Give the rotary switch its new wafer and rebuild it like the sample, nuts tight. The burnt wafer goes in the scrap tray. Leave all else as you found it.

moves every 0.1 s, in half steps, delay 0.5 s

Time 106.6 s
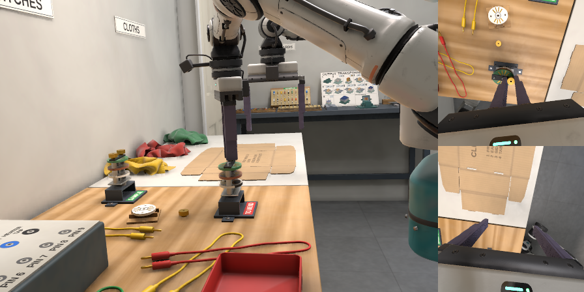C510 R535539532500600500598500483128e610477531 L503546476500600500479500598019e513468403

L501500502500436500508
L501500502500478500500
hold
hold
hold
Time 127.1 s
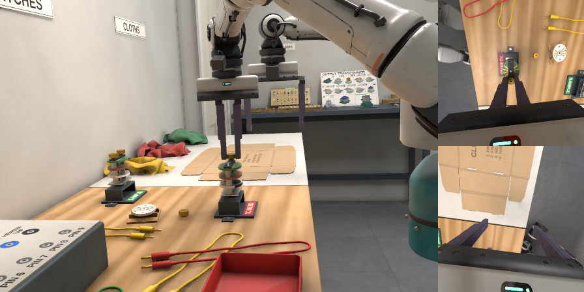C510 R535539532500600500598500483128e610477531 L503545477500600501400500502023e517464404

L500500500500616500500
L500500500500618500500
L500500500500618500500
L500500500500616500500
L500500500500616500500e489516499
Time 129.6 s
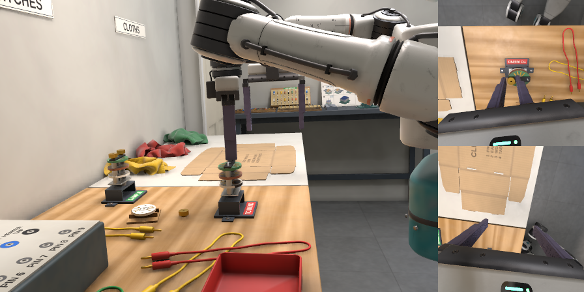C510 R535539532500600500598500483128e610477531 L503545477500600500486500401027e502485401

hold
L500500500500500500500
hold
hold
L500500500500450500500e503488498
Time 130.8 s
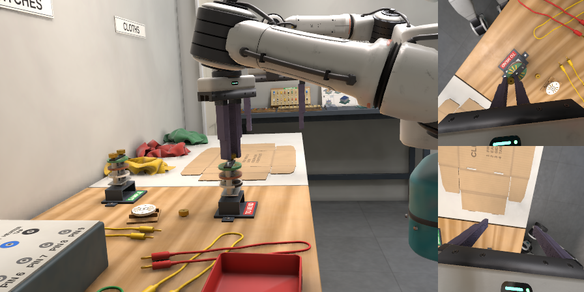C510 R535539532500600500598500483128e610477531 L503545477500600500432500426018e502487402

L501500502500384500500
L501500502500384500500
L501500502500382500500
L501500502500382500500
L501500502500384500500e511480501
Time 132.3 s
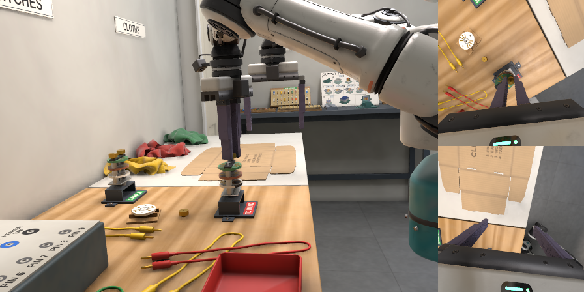C510 R535539532500600500598500483128e610477531 L504545476500600500550500587018e508475402

L500500500500384500500
L500500500500382500500
L500500500500390500510
L500500500500434500509
L500500500498478501500
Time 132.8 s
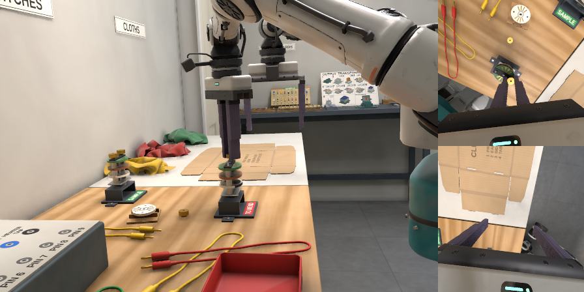C510 R535539532500600500598500483128e610477531 L504545477500600500444500583018e512469402

hold
L500500500500500500500
hold
L500500500500508500500
L500500500500546500500e496502498
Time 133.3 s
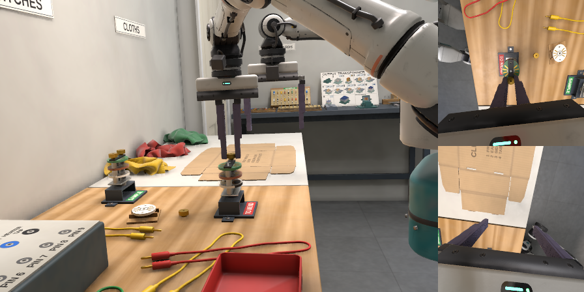C510 R535539532500600500598500483128e610477531 L503545477500600500400500502018e516464403

L500500500500588500500
L500500500500604500500
L500500500500606500500
L500500500500608500500
L500500500500608500500
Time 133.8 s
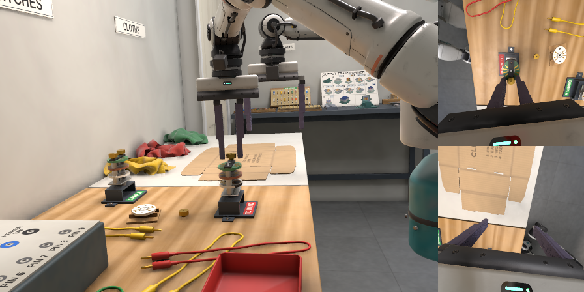C510 R535539532500600500598500483128e610477531 L504545477500600500400500502027e516464404

L500500500500608500500
L500500500500608500500
L500500500500608500500
L500500500500606500500
L500500500500606500500e493512498
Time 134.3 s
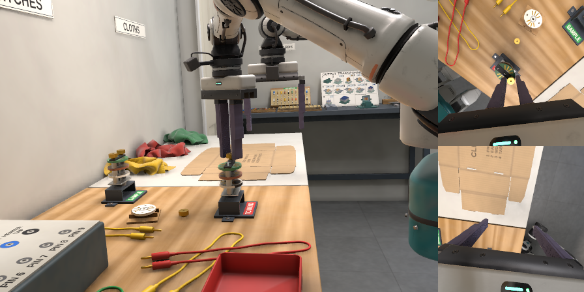C510 R535539532500600500598500483128e610477531 L504545477500600500443500582027e512469402

L500500500500608500500
L500500500500608500500
L500500500500608500500
L500500500500608500500
L500502500500600500473
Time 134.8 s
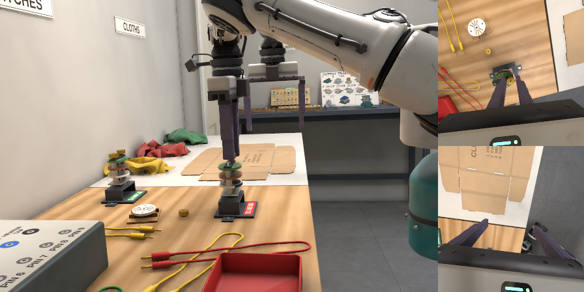C510 R535539532500600500598500483128e610477531 L504545477500600500541500591027e508474402

L500500500500562500500
hold
L500500500
hold
hold
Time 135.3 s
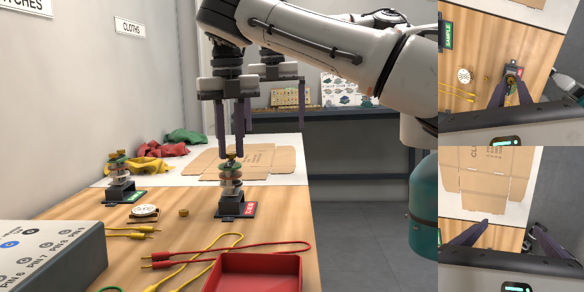C510 R535539532500600500598500483128e610477531 L504545477500600500599500511027e505479402

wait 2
L500500500499454498500
L500500500499408498500e510484503
L500500500500394500500
L500500500501394502500
L500498500500394500500
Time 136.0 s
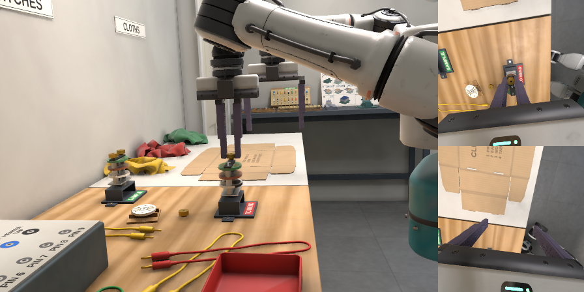C510 R535539532500600500598500483128e610477531 L503545477499600500599501484019e504480401

L503498500500392500500
L503498500500392500500
L503498500500392500500e515476503
L503498500500392500500
L501498502500392500500
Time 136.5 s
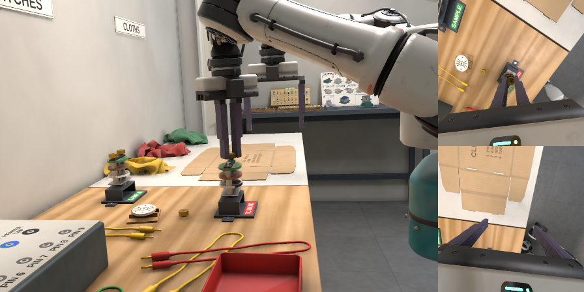C510 R535539532500600500598500483128e610477531 L503545477500600500583500556018e506477402

L501496502500392500500
L501496502500392500500
L501496502500394500500
L501496502500394500500
L501496502500392500500
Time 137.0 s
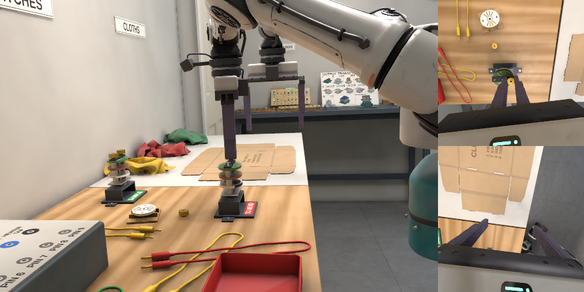C510 R535539532500600500598500483128e610477531 L503545476500600500495500600018e509471402

L501498502500400500500e525480509
L501498502500438500500
L501498502500478500500
hold
hold
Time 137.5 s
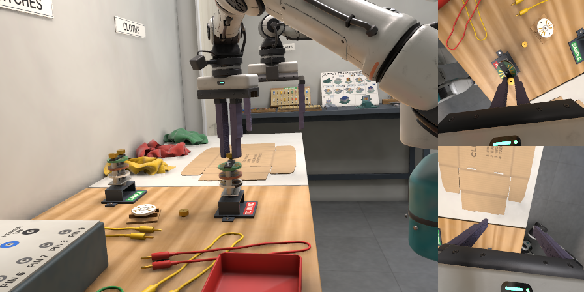C510 R535539532500600500598500483128e610477531 L503545476500600500412500547018e514466403

L500490500500514500500
L499478498500528500500
L488472481500552500500
L477476462500578500500
L466492440499592498500
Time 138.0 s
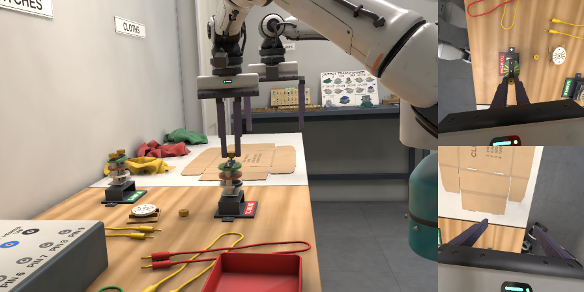C510 R535539532500600500598500483128e610477531 L503544476500600500400500500018e517464404

R498500497500500500494 L457508427499596498500
R488500479 L455520421500600500500
R477500455500500500484 L455524421500600500500
R465500430 L458532424500600500500
R456500415500500500477 L457542427498600501500e468532434
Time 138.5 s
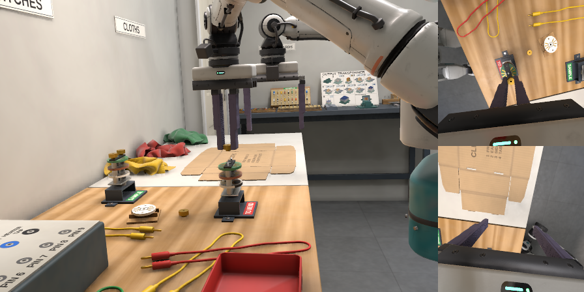C510 R535539532500600500598500483128e610477531 L501539473500600500408500538018e514463399

R452500408 L457546429498600501500e473532437
R452500408500500500490 L460548430500600500500e476538437
R451500406 L461550431500602500500
R451500406498500501489e445490449 L462552433498600501500
R451500409 L468554444498596501500
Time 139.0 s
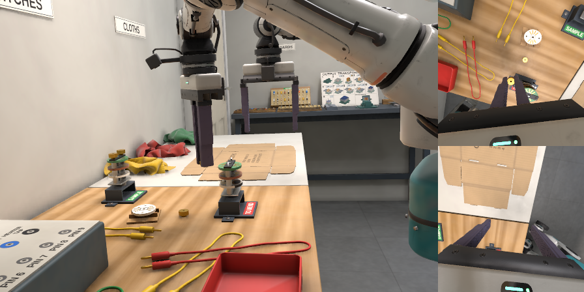C510 R529539520500600500598500483103e602476527 L488546450500600501487499599018e499471374

R452500410501500502490 L476556460500588500500
R454500409 L487550480500570500500
R456500412498500501496 L495540494500550500500
R464500432 L500530500500536500500
R474500451 L501524502500528500516
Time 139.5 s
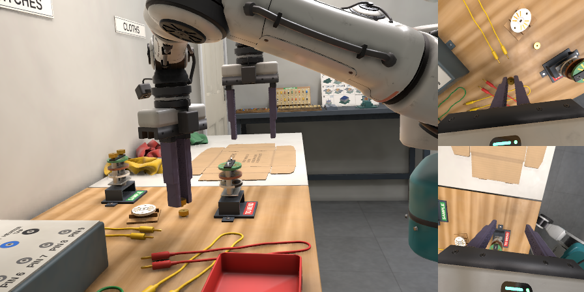C510 R516539497501600500598499483081e589473517 L477558432500600500567500574018e495480360

R487500474 L501514502500516500500
hold
hold
hold
hold
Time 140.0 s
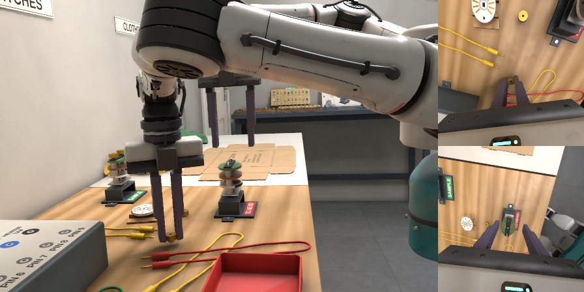C510 R504539474501600500598500482067e574475500 L474571427500600500597500523018e492489356

hold
hold
hold
hold
hold
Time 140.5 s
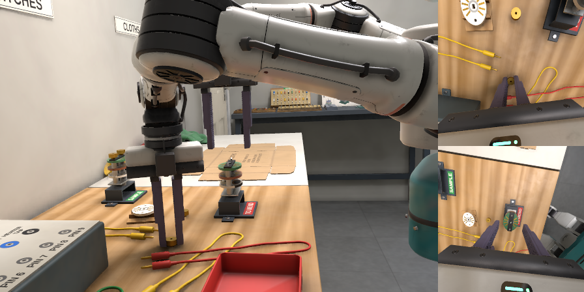C510 R502539470500600500598500482067e572475498 L474573427500600500599500516018e492489356

hold
R500520500 L500484500
R499542498 L500470500e506480498
R500552500 L500464500
R498552501 L500462500
R498550501e495514504 L500464500
R499542498 L500470500
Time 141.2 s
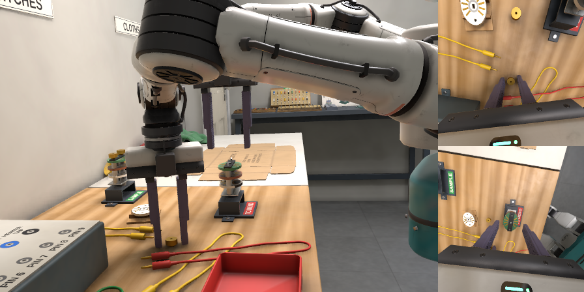C510 R502539471500600500598500482067e573475498 L474572427500600500599500516034e492490356

R500522497 L500482500
hold
L500500500
R500500500500500500479
hold
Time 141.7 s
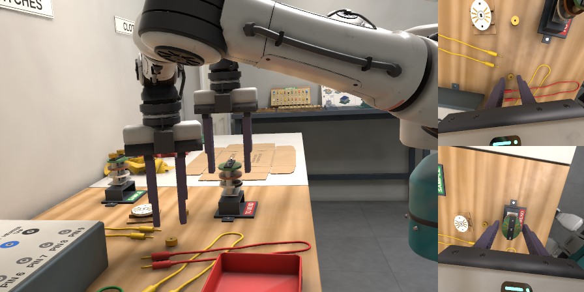C510 R502553471500600500598500482067e571480500 L474563427500600500599500516034e493485355

hold
hold
hold
hold
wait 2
R500488500
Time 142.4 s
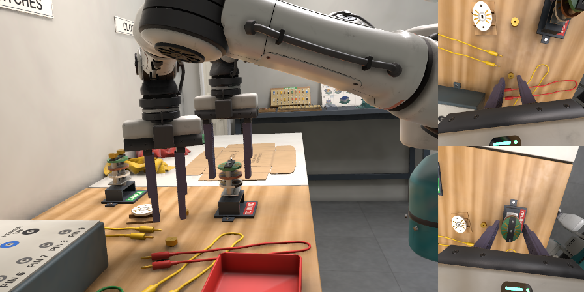C510 R502555470500600500598500482056e571481500 L474561427500600500599500516034e493484355

R500476500
R500470500
R500470500
R500472500
R500472500
R500472500
R501472502
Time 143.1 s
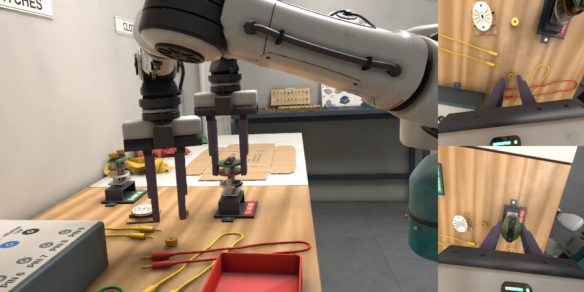C510 R502552470500600500598500482049e571480500 L474561427500600500599500516034e493484355

R508470517
R519468536 L502498503
R532480564 L513486520500504500500
R544494585 L527472540500510500497
R550500596e558492567 L541460559500516500500
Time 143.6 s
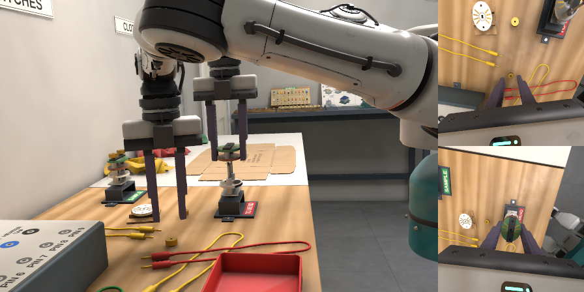C510 R502544470500600500598500483049e572477498 L474561427500600500599500516034e493484355

R550500596 L550452570500520500500
R550500593 L554446575500520500500
R549500594 L555448576500520500500
R550500596 L556452581500520500497
R550500596 L556460581500520500500e525476577
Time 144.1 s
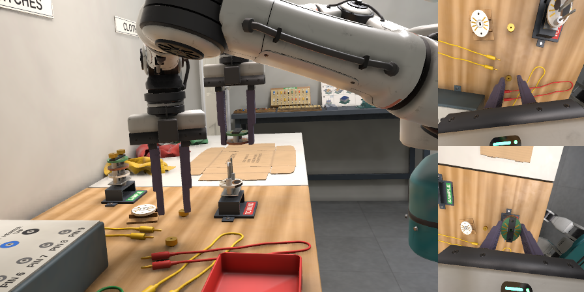C510 R509539483500600500598500483049e580474508 L477558431500600500599500513034e494483358

R549498594 L553482573500518500500
R547498588e549506527 L543506561502516499500
R536500571e538504519 L524530534
R524500550e524504511 L507542509
R511500524 L500548500
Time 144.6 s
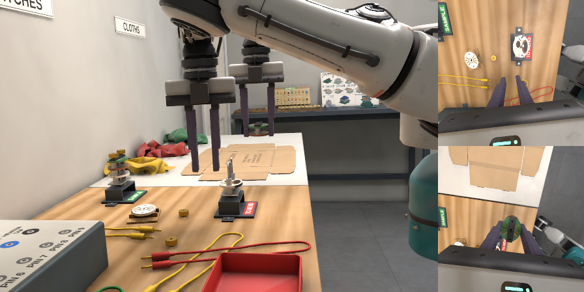C510 R525539512500600500598500483049e601475526 L494543454500600499600500492028e499475382

R503498508 L499548498
R500498500 L497542500
L499532498
L500516500
hold
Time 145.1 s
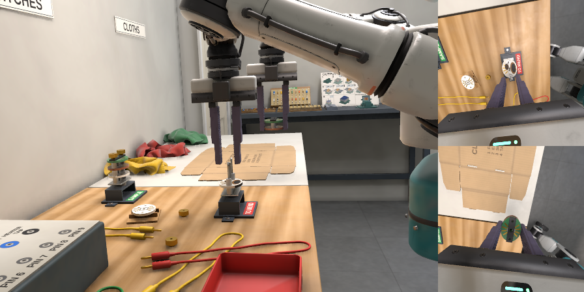C510 R534539531500600500598500483049e610477531 L502547465500600500598500483028e501477390

hold
L500500500500500500472
hold
hold
hold
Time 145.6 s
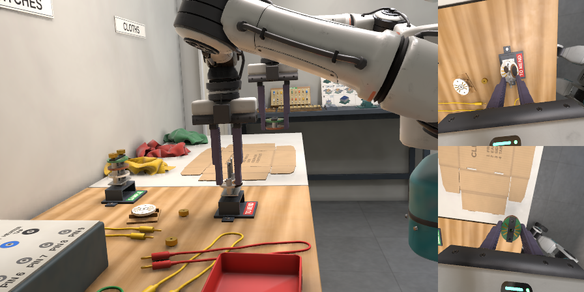C510 R535539532500600500598500483049e610477531 L501557465500600500599500483028e499481390

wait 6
L500484500
L500466500
L500456500
L500454500
L502452499
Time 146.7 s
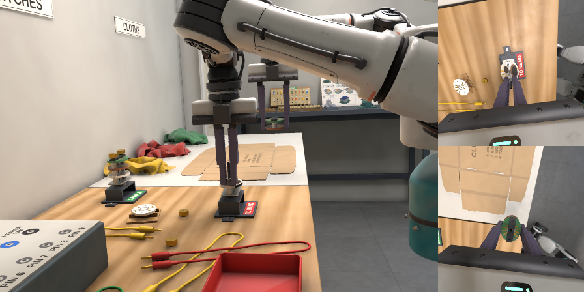C510 R535539532500600500598500483049e610477531 L501557465500600500599500483010e499481390

L503456498
L521464491e511474491
L541478481498502501500
L558500470
L568522464500502500500
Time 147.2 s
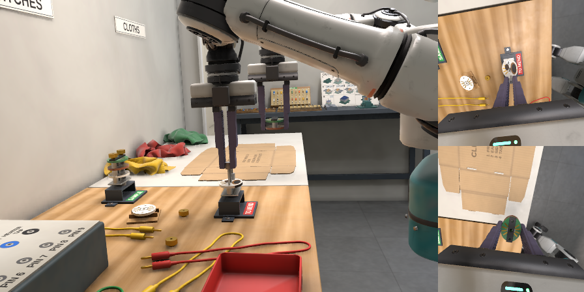C510 R535539532500600500598500483049e610477531 L501547465500600500598500483010e500477390

R500500500 L565544466
L556560471500502497500
L547572476
L541576481499502498500
L532572485e493516511
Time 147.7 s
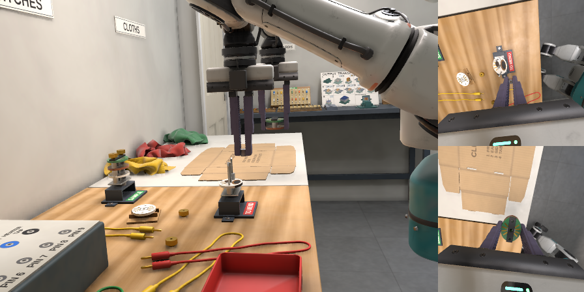C510 R535539532500600500598500483049e610477531 L511541460499600500598501482010e502472386

L520564489500502500500e495514509
L509552495
L503542498
L500532500
L500526500500500500518
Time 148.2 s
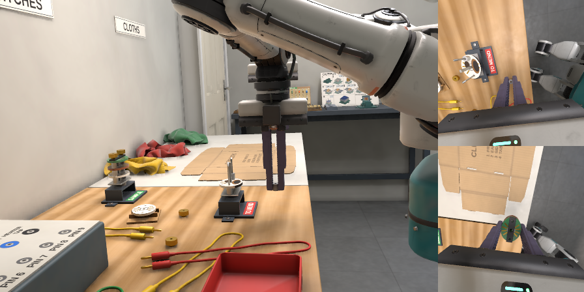C510 R535539532500600500598500483049e610477531 L525560452500600499598500480010e499475384

L500514500
hold
hold
hold
hold
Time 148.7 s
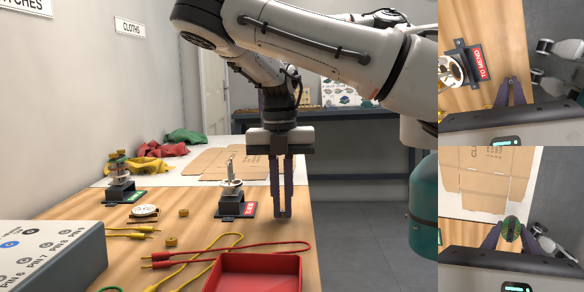C510 R535539532500600500598500483049e610477531 L527572451500600499598500479010e498480387

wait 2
L498474501
L497448502
L492428509
L484420518
L473418527500498500500
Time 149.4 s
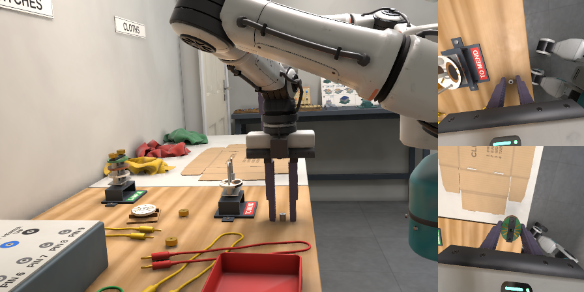C510 R535539532500600500598500483049e610477531 L527573451500600499598500479028e498480387

L466422534
L458432543500498500500e517482522
L451444551500498500500e519488534
L443460560500498500500
L440478563500498500500
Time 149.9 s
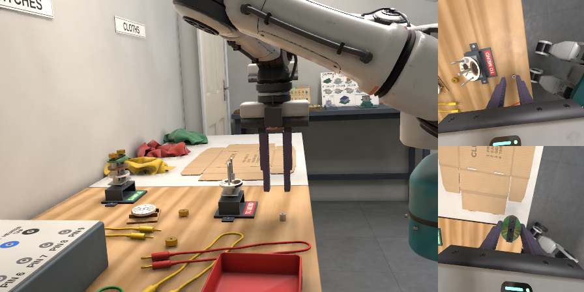C510 R535539532500600500598500483049e610477531 L523554455500600500598500480028e500474385

L443500557
L455520546501498502500
L474536525
L492546509
L498550501
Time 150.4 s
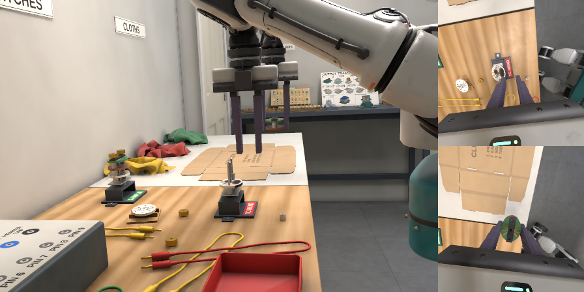C510 R535539532500600500598500483049e610477531 L510540470501600499598499482028e505473395

L497548500
L500542500
L500530500
L500516500
hold
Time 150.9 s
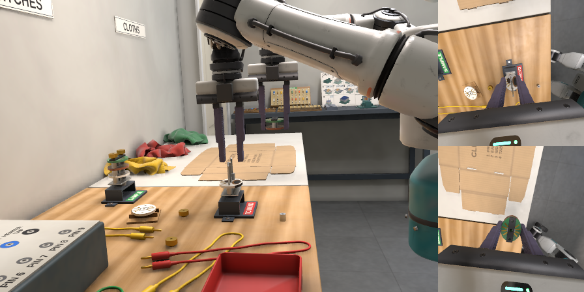C510 R535539532500600500598500483049e610477531 L504548477501600500598499482028e505479402

hold
L500500500500500500472
hold
hold
hold
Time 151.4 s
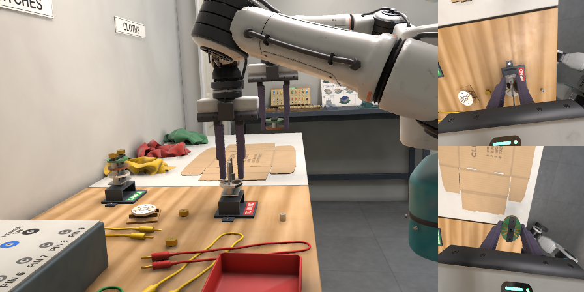C510 R535539532500600500598500483049e610477531 L503557477500600500598500482028e503483402

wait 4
L500484500
L500466500
L502456499
L502454499
L500452500
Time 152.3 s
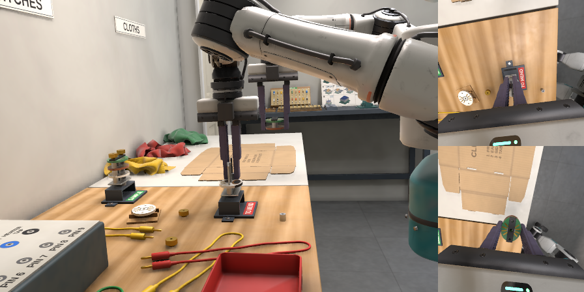C510 R535539532500600500598500483049e610477531 L503557477500600500598500482010e503483402

L502454496e512474499
L510464474
L522476447
L532494424500502500500
L537512412
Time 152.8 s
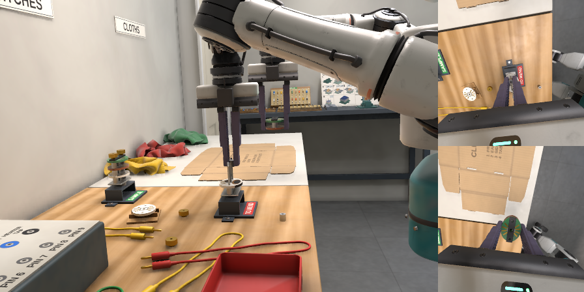C510 R535539532500600500598500483049e610477531 L503548476500600500598500482010e505479401

L539536413499502498500
L535554421
L528572432499502498500
L524582443499502498500e484520464
L518582458
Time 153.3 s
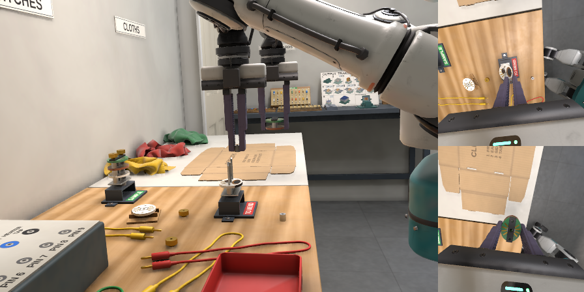C510 R535539532500600500598500483049e610477531 L508540466499600501598501482010e503472391

L513574472
L506560485
L502544496500502500500
L500532500
L500526500500500500518
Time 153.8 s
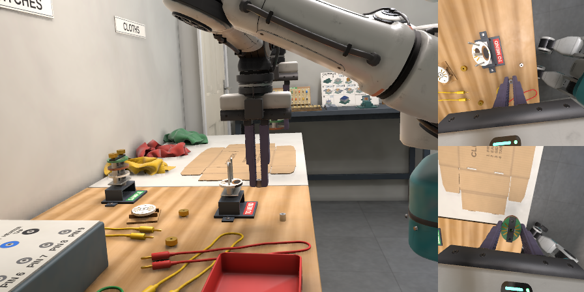C510 R535539532500600500598500483049e610477531 L517558444500600500598500480010e496477373

L500514500
hold
hold
L500500500
hold
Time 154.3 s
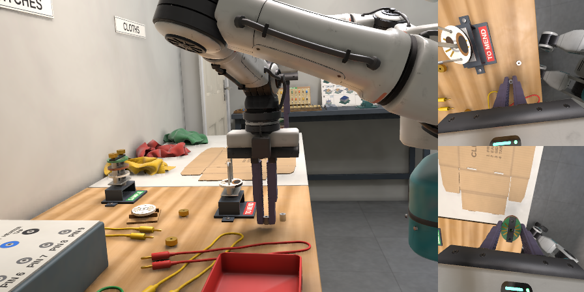C510 R535539532500600500598500483049e610477531 L518572442500600500598500479010e494482374

hold
L500474500
L498448501500500500508
L493432511
L487424523500500500520
L482422535500498500500e518466516
L478426543500498500511
